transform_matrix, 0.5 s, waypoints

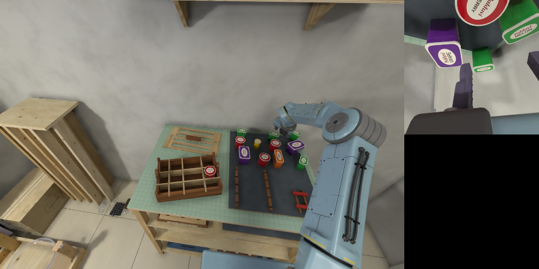R 739 -157 123, 29 -30 -91, 74 67 2, 64. Camera 22 196 739, 73 10 -68, 13 -99 0
matrix: -0.605 0.741 0.291 0.739 0.678 0.671 -0.299 -0.157 -0.417 0.016 -0.909 0.123; gripper: 0.064

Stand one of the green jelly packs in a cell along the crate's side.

matrix: -0.603 0.702 0.379 0.813 0.598 0.712 -0.368 -0.259 -0.529 0.005 -0.849 0.123
